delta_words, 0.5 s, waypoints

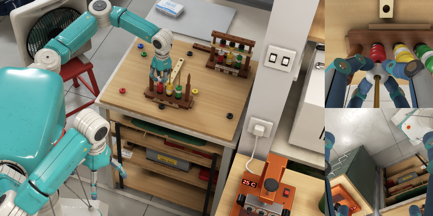R -150 1152 742, 0 100 0, 6 0 100, 126, tips 0 -73 123, 72 0 123, 0 72 123, -72 0 123. L 32 1473 1432, 0 100 0, 91 0 41, 21, tips 0 14 123, 18 0 122, 0 -20 123, -18 0 123. Base. Camera 2349, 2 76 65, 100 -3 0

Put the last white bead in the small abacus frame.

R right 0 L right 0 open 7t500505500i504500500m500496500r496500500 B500500500
